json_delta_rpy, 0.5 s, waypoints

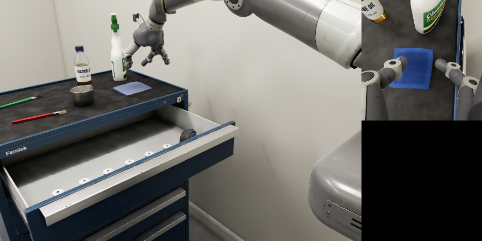R 968 -56 240, 57 7 -82, 5 -100 -5, 50, tips 0 -38 176, 30 123 158, 0 36 178, -30 125 157. Camera -10 566 515, 69 -59 -41, -65 -76 -1

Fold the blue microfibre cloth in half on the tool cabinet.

{"arm": {"position": {"x": 10.1, "y": 2.8, "z": -2.1}, "rotation": {"roll": -0.7, "pitch": -0.7, "yaw": -3.5}, "thumb": {"thumb_x": 0.0, "thumb_y": 0.1, "thumb_z": 0.1}, "index": {"index_x": 0.0, "index_y": 1.9, "index_z": -1.8}, "middle": {"middle_x": 0.0, "middle_y": -0.6, "middle_z": -0.8}, "ring": {"ring_x": 0.0, "ring_y": 0.5, "ring_z": -0.2}}}
